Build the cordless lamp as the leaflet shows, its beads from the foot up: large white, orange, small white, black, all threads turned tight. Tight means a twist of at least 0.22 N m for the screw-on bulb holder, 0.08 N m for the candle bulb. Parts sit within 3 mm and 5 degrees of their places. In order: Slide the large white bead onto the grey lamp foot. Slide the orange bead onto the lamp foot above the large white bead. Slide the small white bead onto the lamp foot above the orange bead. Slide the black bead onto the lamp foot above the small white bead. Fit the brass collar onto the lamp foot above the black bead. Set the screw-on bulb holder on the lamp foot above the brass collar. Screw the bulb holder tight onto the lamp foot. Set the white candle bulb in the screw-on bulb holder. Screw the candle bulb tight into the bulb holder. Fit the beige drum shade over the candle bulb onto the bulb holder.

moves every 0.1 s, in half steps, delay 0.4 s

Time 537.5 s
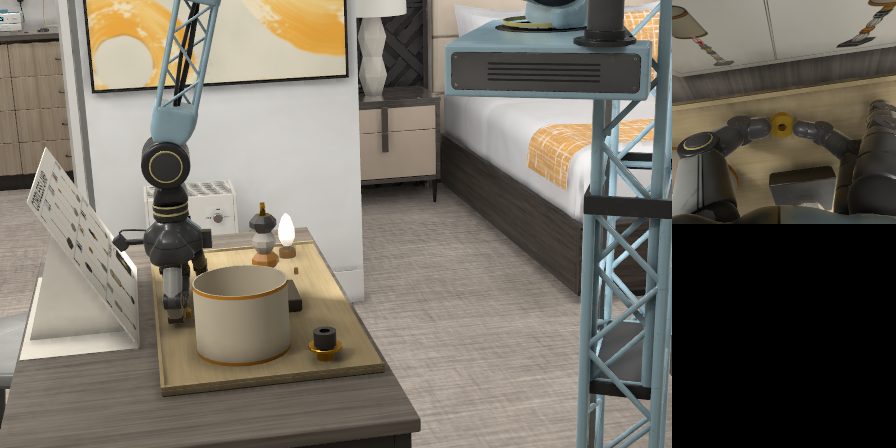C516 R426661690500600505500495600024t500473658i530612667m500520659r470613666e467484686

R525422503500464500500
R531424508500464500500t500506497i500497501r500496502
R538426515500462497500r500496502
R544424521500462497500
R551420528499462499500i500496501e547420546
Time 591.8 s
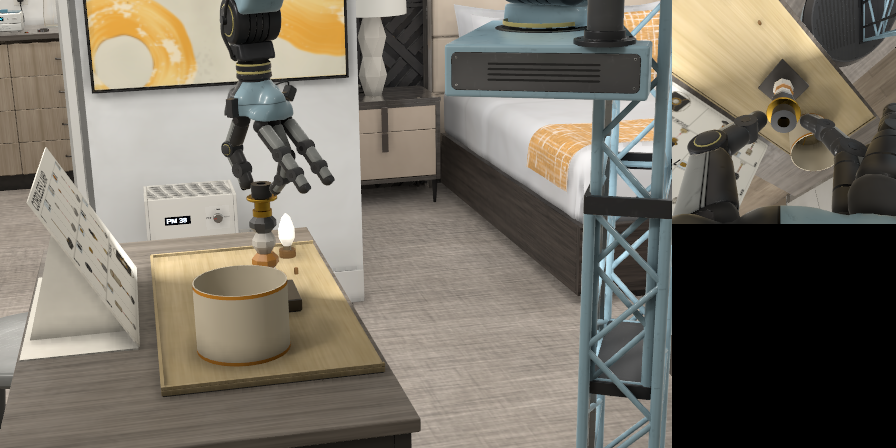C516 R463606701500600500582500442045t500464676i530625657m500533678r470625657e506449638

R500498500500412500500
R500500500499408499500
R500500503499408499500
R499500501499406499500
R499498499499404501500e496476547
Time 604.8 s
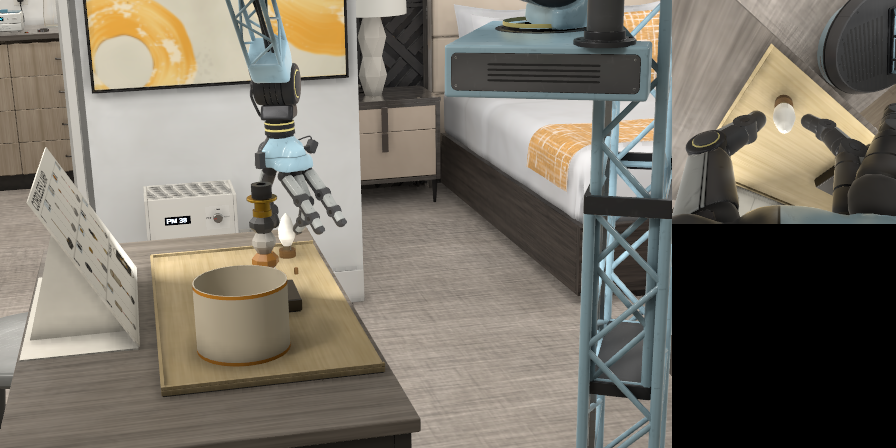C516 R469644770501600499572499430047t500463675i530625656m500534678r470625657e465488694

R500500500
hold
hold
hold
Rt500503500m500497500
Rt500504500m500496500
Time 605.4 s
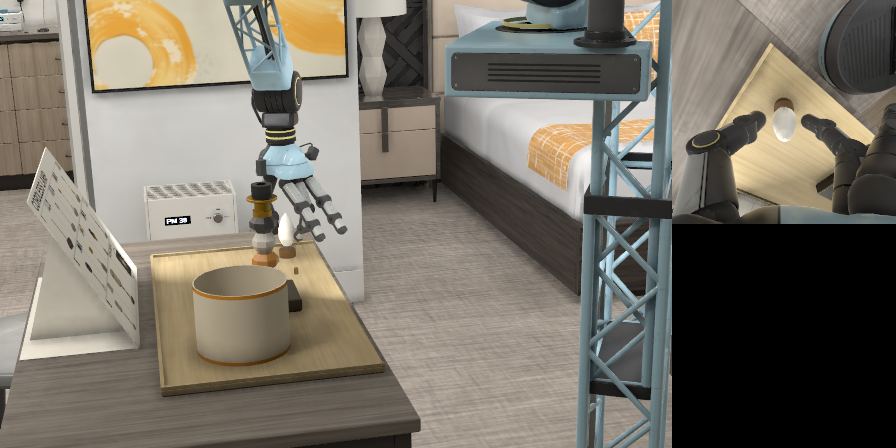C516 R469648770500600499572499430047t500463675i530625656m500534678r470625657e464491695

hold
Rt500504500m500496500
Rt500504500m500496500
Rt500504501m500496501
Rt500504501m500496501
Rt500504500m500496500
Rt500505500m500494500
Rt500501500m500498500
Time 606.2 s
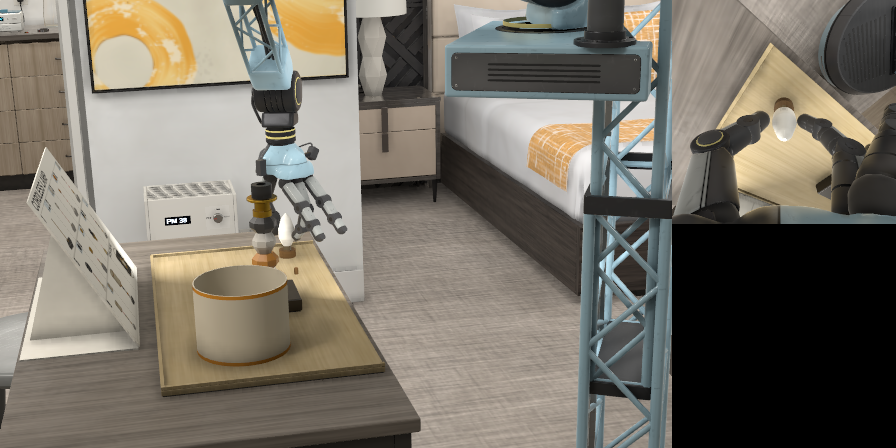C516 R469648770500600499572499430036t500469675i530625656m500528678r470625657e464491695

Rt500504499i500497502m500493498r500498502
Rt500508497i500493506m500486495r500494505
Rt500511496i500493506m500483493r500493506
Ri500492506m500484494r500492506
R500498500t500511496i500492506m500483494r500492506e500500494
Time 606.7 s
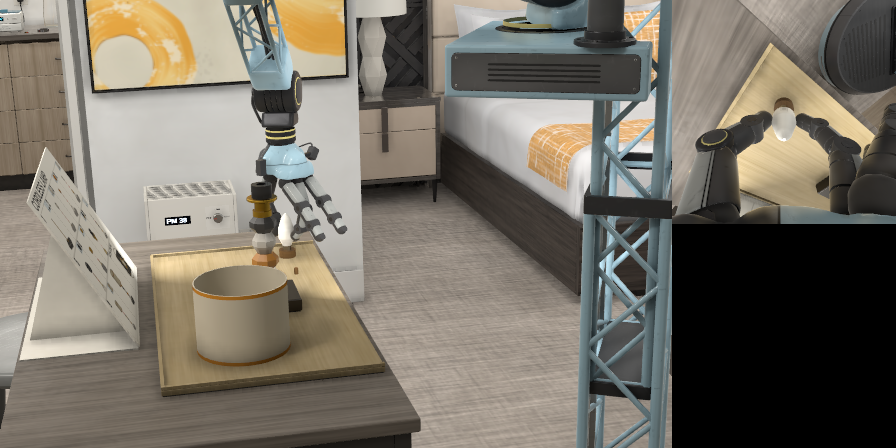C516 R469648770500600499572499430030t500472676i530625657m500525679r470625657e464491695

R500494500t500511497i500492506r500492506e500500492
R500484500i500492505r500492505
R500472500i500492505r500492505
R501458501500490500500i500492505r500492505
R501440501500470500500i500492505r500492505
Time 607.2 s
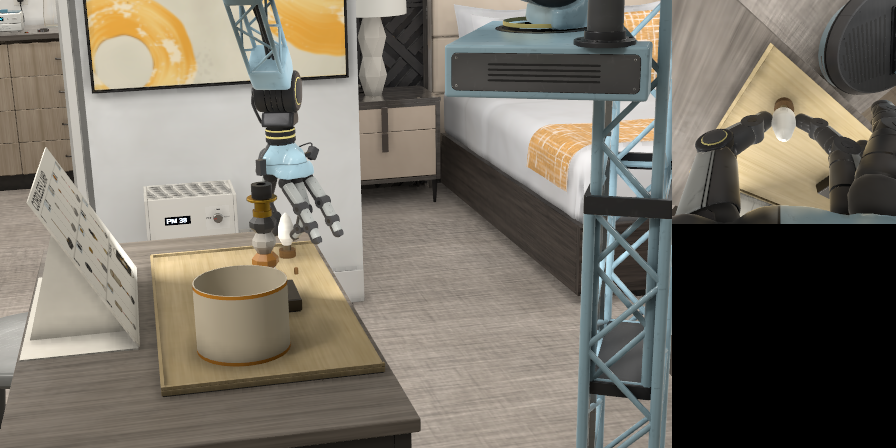C516 R469648770500600499572500430027t500473676i530614665m500524678r470614665e464491695

R499432499500446500500i500492504r500492505
R499434490500428500500i500494503r500492504
R497438477500414500500i500495502e524444470
R497436458499408499500i500496502e530440456
R494430438499408499500e539432443
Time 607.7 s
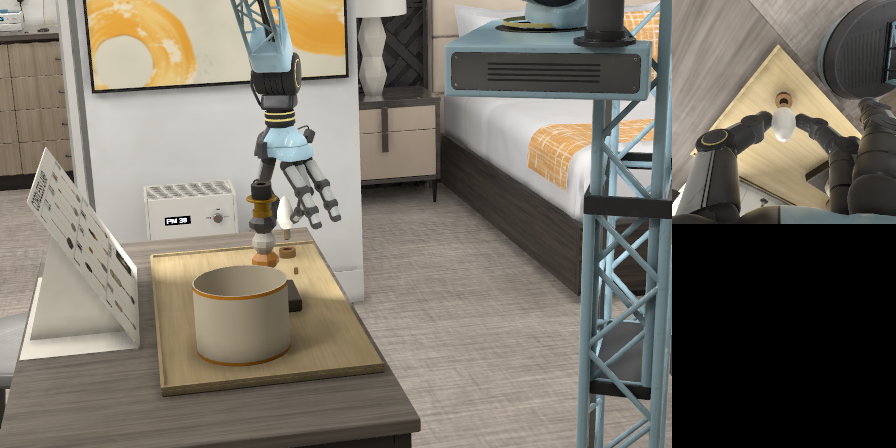C516 R469639770500600500578500437027t500473676i530603672m500524678r470604672e466484692

R493428422499414499500e548424435
R491430412499422499500e556422432
R493434408499430499500e561424430
R493436405499432499500e566428433
R491438404499426499500e572430439
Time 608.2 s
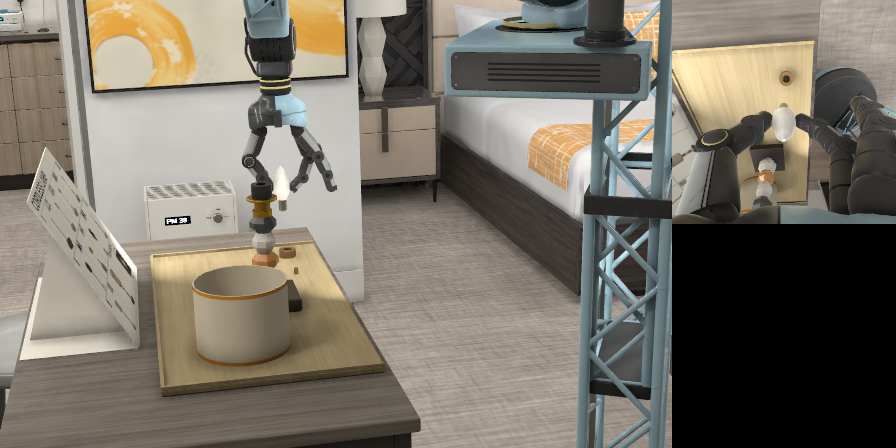C516 R468620760500600500599500514027t500473676i530595676m500524678r470596676e474468683

R491440404499426499500e575432445
R491440404497432500500e576436446
R493440402497436500500e579440452
R493442402499436499500
R493446405500430500500
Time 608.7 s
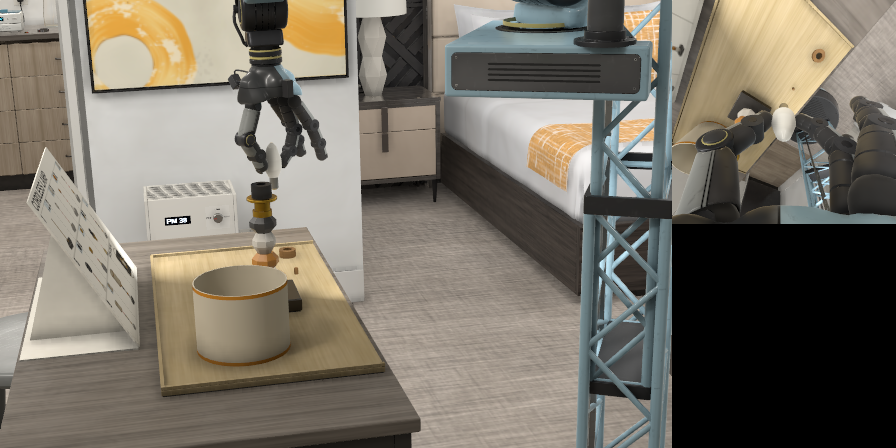C516 R466605738501600500574499567027t500473676i530595676m500524678r470596676e490448666

R491452410500420500500
R493464425499414499500
R494480449499416499500e530468513
R497502472499430499500e506484520
R499520490499448499500e486494531
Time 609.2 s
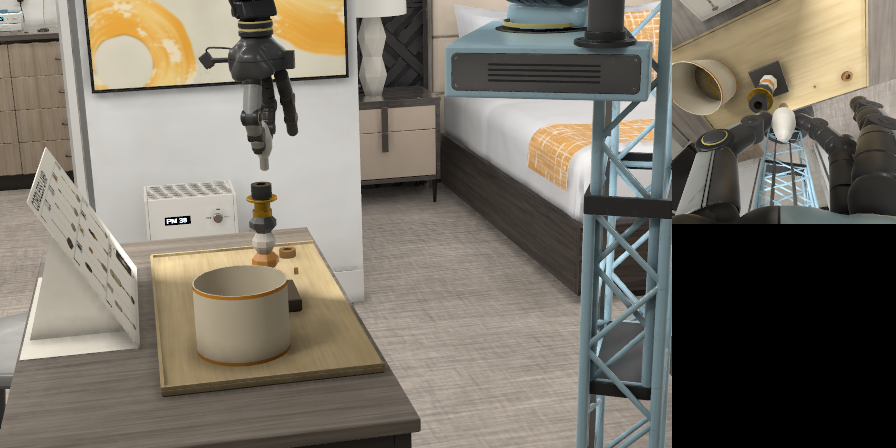C516 R464588710500600501514499599027t500473676i530595676m500524678r470596676e511432654

R500526500499468499500e479498538
R500518503e485496533
R500508500e493496521
Re499496510
hold
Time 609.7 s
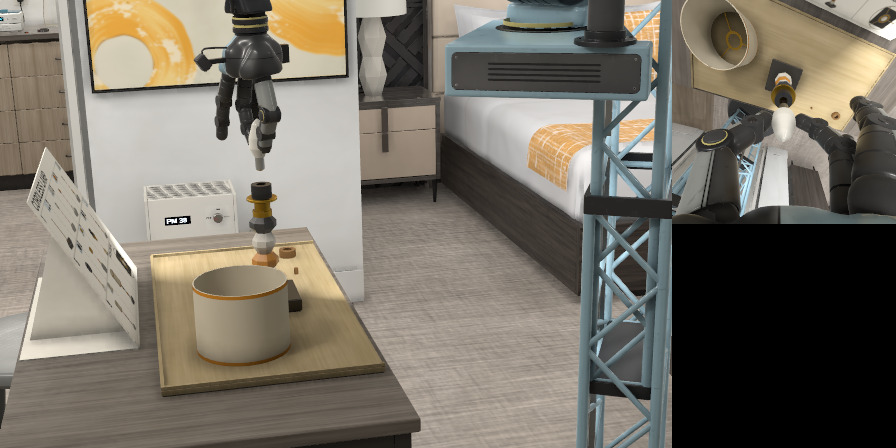C516 R463587701500600501456499590027t500473676i530595676m500524678r470596676e518425657

hold
R500502500
R501504499
R500508497
R500510497
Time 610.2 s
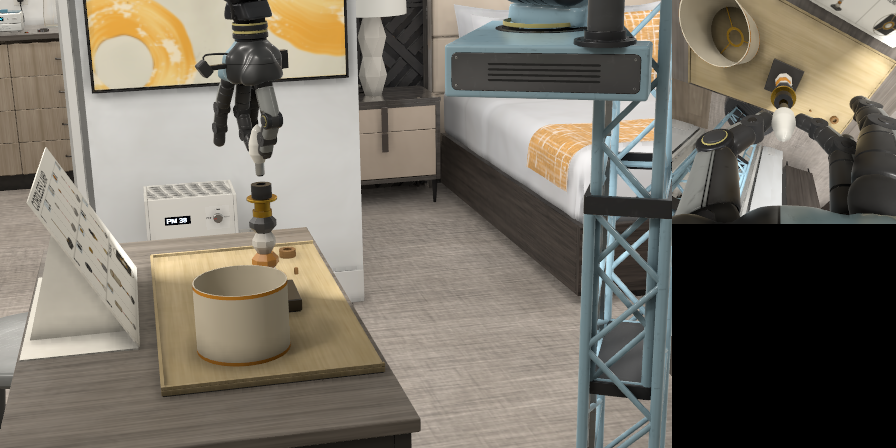C516 R463589701501600501451500587027t500473676i530595676m500524678r470596676e516424662

R500514497
R500516500
R500516500
R500516500499500501500e487504516
R500514500e487500521
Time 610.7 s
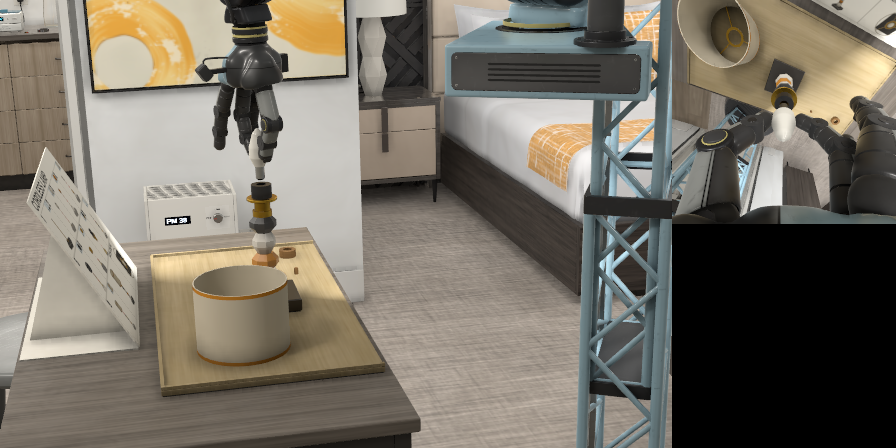C516 R463591700501600501451500587027t500473676i530595676m500524678r470596676e514425661

R500514500e487500521
R500510500e492500514
R501506499e496502507
R501502499e497500503
Re499500501
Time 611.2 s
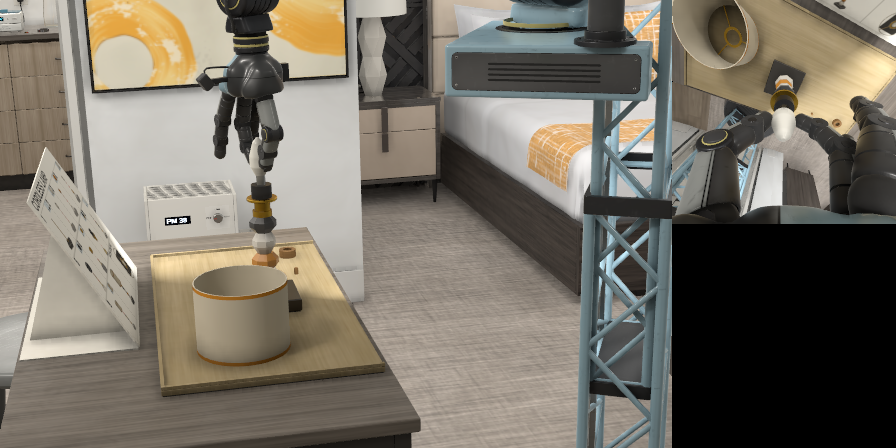C516 R463595700500600500451500587027t500473676i530595676m500524678r470596676e511427664

hold
hold
hold
R500498497500522500500
R500498497500546500500
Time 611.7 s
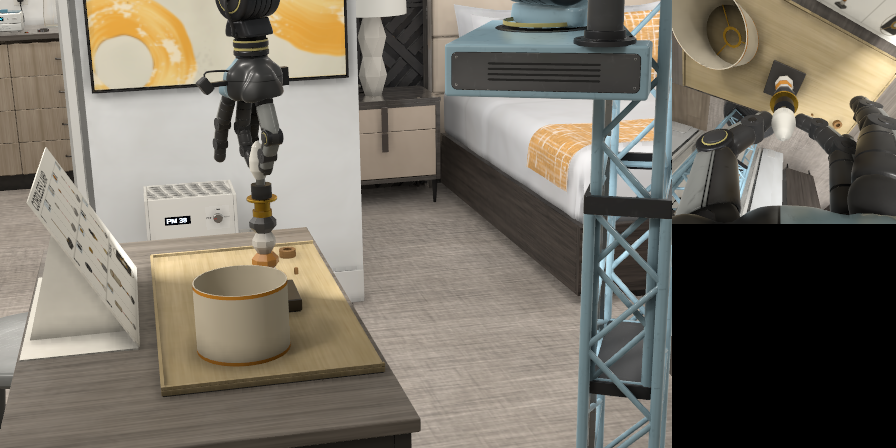C516 R463596700500600500451500587027t500473676i530595676m500524678r470596676e510427666

R501500499500572500500
R500500500500590500500
R501500499500600500500
R501500499501602499500
R501500499501600499500
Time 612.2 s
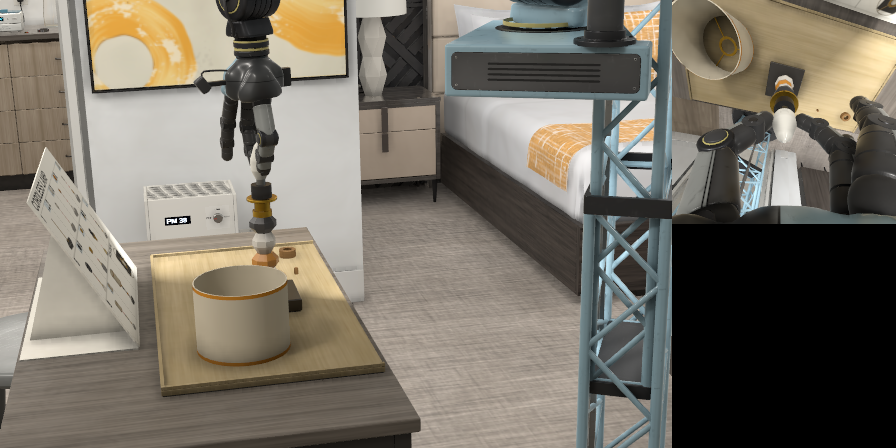C516 R463596701500600500471500596027t500474676i530595676m500525678r470596676e510428663

R503500497501598501500e505530443
R503500497501598501500
R503500497500596500500
R503500497500596500500
R503500497500594500500
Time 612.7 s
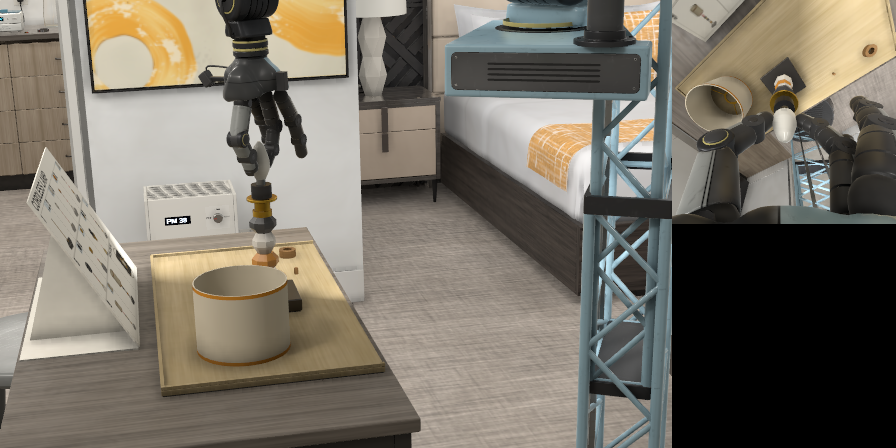C516 R463596701501600500554500584027t500474676i530595676m500525678r470596676e510434651

R501500496500594500500e507534453
R501500496500594500500
R501500496501592499500
R501500496501590499500
R500500497501590501500
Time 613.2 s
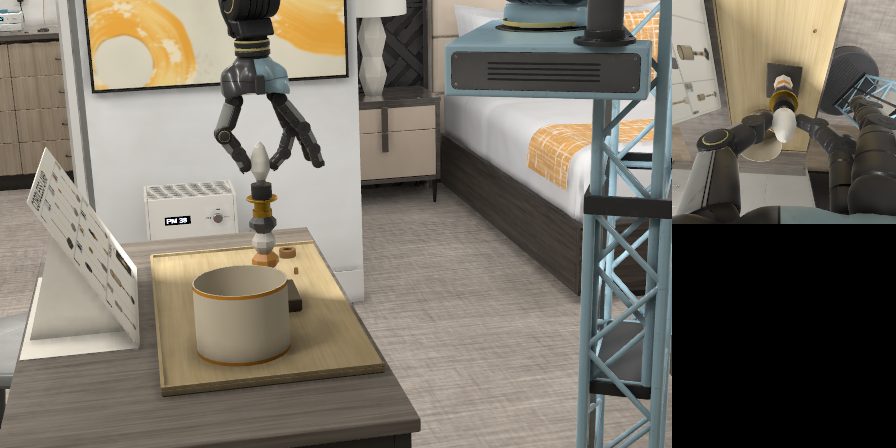C516 R463596701500600499599500514027t500474676i530595676m500524678r470596676e511441640

R499500496501590501500
R500500497500590500500
R499500496500590500500e503532469
R497500497500590500500
R499500496500588500500
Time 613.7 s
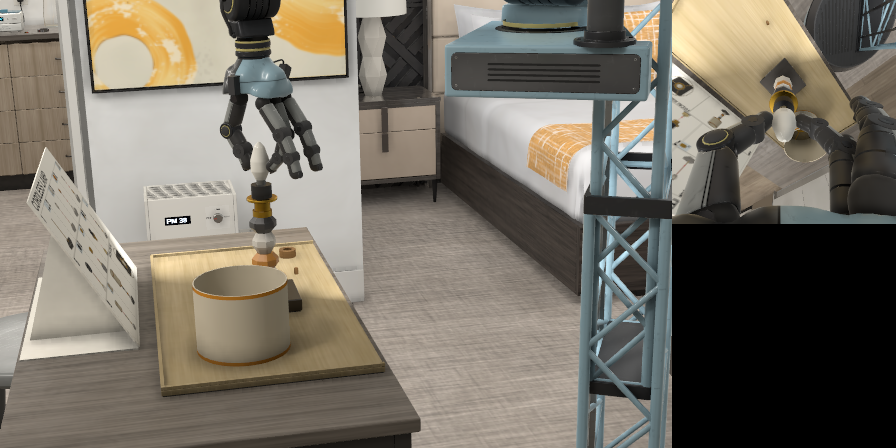C516 R463596700500600500578500438027t500474676i530595676m500524678r470596676e512449630

R497500497500588500500
R497500497501588501500m500485495r500499500e506528475
R497500497501586501500
R497500497501586501500
R496500499500586500500e503524483
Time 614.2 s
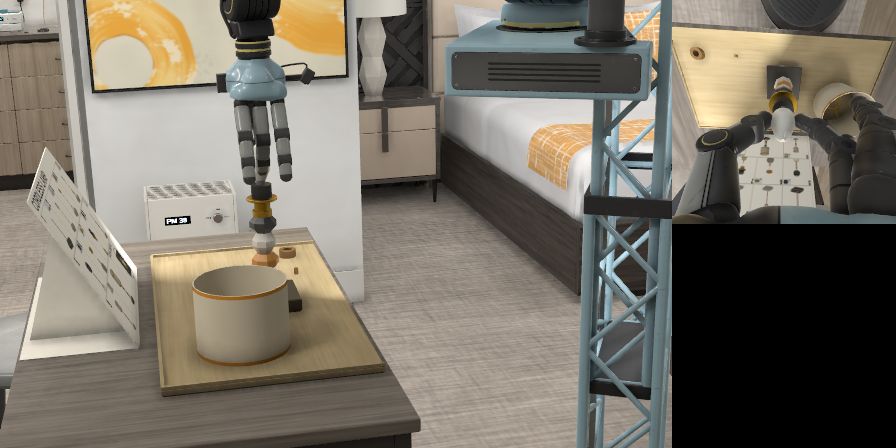C516 R463597700500600500511500401027t500473676i530595676m500523678r470596676e513456624

R497500500500588500500
R497500500500588500500
R497500500500588503500
R497500500501586501500e501526482
R497500500501586501500
